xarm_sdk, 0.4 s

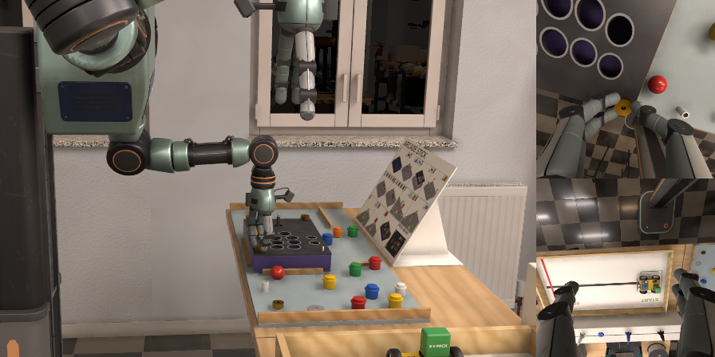R 330 -400 534, 0 0 -100, 0 100 0, 126, tips 0 -75 146, 12 74 147, -12 74 147. L 377 355 82, 0 1 -100, 26 -97 -1, 14, tips 0 15 144, 12 -15 145, -12 -17 146. Base. Camera 180 -1311 649, 12 96 -23, 99 -12 2
right.set_servo_cartesian([330.4, -399.5, 533.8, -180.0, -0.1, -180.0])
right.set_gripper_position(850)
right.move_thumb(0.0, -74.9, 145.6)
right.move_index(11.5, 73.6, 146.7)
right.move_middle(-11.5, 73.6, 146.7)
left.set_servo_cartesian([377.3, 355.4, 81.6, -179.7, -0.1, 15.1])
left.set_gripper_position(97)
left.move_thumb(0.0, 15.1, 144.1)
left.move_index(11.5, -15.4, 145.4)
left.move_middle(-11.5, -17.3, 145.6)
base.move(0.0, 0.0, 0.0)

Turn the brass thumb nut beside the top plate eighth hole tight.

right.set_servo_cartesian([330.1, -399.5, 534.0, -180.0, -0.2, -180.0])
left.set_servo_cartesian([374.5, 356.1, 81.9, -180.1, 0.2, -40.2])
left.set_gripper_position(4)
left.move_thumb(0.0, -10.8, 129.1)
left.move_index(11.5, 4.4, 136.5)
left.move_middle(-11.5, 5.7, 135.6)
base.move(-0.1, 0.0, 0.0)
